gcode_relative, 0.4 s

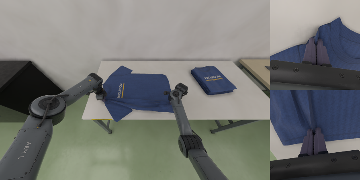R 607 -324 815, 0 0 -100, 100 0 0, 6. L 638 283 815, 1 0 -100, 100 0 1, 6. Base. Head 0 54. Camera 233 0 1531, 58 0 -81, 0 -100 0

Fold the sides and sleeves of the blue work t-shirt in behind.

T1 G91 G1 X2.2 Y-0.1 Z12.8 A0.0 B-1.6 C0.0 S7.5
T2 G91 G1 X0.5 Y0.4 Z12.0 A-0.1 B-1.2 C0.0 S7.3
